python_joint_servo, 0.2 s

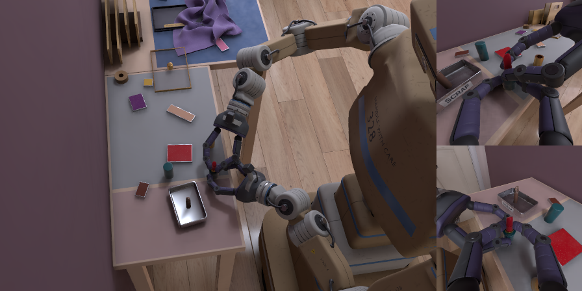R joints 29 41 -30 112 -47 -15 145, 458 -115 44, 49 75 -45, 84 -55 0, 7, tips 0 -12 146, 0 11 146. L joints 41 9 -80 96 16 -41 128, 456 -110 17, 69 -64 -34, -68 -73 0, 20, tips 0 18 145, 0 -19 146. Torso joints 390. Base. Camera 565 471 1103, -10 -52 -85, -99 15 3
right.servo_j([0.508, 0.708, -0.529, 1.960, -0.828, -0.255, 2.531])
right.gripper.move(0.007)
right.move_thumb(0.000, -0.012, 0.146)
right.move_index(0.000, 0.011, 0.146)
left.servo_j([0.711, 0.158, -1.395, 1.668, 0.275, -0.711, 2.235])
left.gripper.move(0.020)
left.move_thumb(0.000, 0.018, 0.145)
left.move_index(0.000, -0.019, 0.146)
torso.move(0.390)
base.move(0.000, 0.000, 0.000)

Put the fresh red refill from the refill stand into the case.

right.servo_j([0.510, 0.710, -0.528, 1.961, -0.832, -0.254, 2.535])
right.gripper.move(0.000)
right.move_thumb(0.000, -0.007, 0.144)
right.move_index(0.000, 0.005, 0.144)
left.servo_j([0.711, 0.158, -1.395, 1.667, 0.274, -0.711, 2.236])
left.gripper.move(0.006)
left.move_thumb(0.000, 0.009, 0.141)
left.move_index(0.000, -0.003, 0.140)
